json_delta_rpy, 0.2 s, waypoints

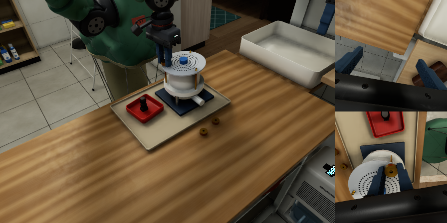R 522 -210 165, 1 0 -100, -100 -4 -1, 25. L 886 55 321, 0 0 -100, 0 100 0, 110. Camera 1071 -658 604, -56 46 -69, 67 75 -5

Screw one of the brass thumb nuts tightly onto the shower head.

{"right": {"position": {"x": -0.5, "y": 0.7, "z": 1.5}, "rotation": {"roll": 0.1, "pitch": 0.1, "yaw": 0.4}, "grip": 0.42}, "left": {"position": {"x": -0.2, "y": 0.4, "z": 0.1}}}
